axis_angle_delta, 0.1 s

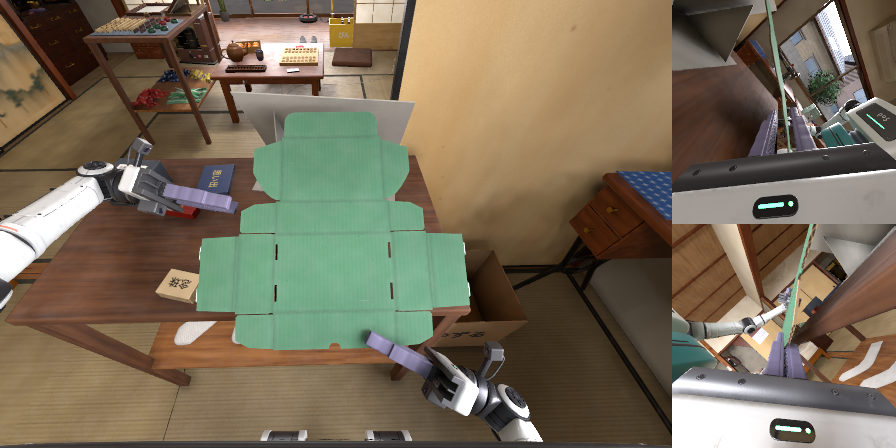R 296 -66 777, 38 89 27, 57 1 -82, 3. L 510 213 903, -16 -98 -9, -46 -1 89, 26. Base. Head 0 50. Camera 147 0 1277, 64 0 -77, 0 -100 0

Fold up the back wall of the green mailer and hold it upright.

right position: 0.0 0.0 0.0; rotation: 0.46 -0.89 0.01 0.3; gripper: 0.2
left position: -0.4 -2.4 -0.5
base: 0.0 0.0 0.0
head: -0.2 -0.1
